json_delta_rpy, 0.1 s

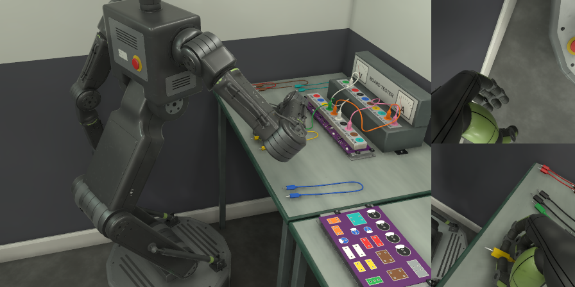R 299 -189 802, -27 8 -96, 29 96 0, 0, tips 18 35 105, 20 57 107, 6 44 63, -10 42 57, -22 41 52. L -161 304 439, -69 -32 -65, -40 -58 71, 36, tips 15 -21 124, 21 -72 126, 4 -73 125, -12 -73 122, -27 -75 109. Base. Camera -649 -1121 1668, 52 65 -55, 77 -63 -1

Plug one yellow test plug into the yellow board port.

{"right": {"position": {"x": 6.9, "y": -0.7, "z": 11.9}, "rotation": {"roll": -1.1, "pitch": -1.8, "yaw": -0.7}, "thumb": {"thumb_x": -0.1, "thumb_y": -3.0, "thumb_z": 1.8}, "index": {"index_x": -0.8, "index_y": 3.7, "index_z": 2.8}}}
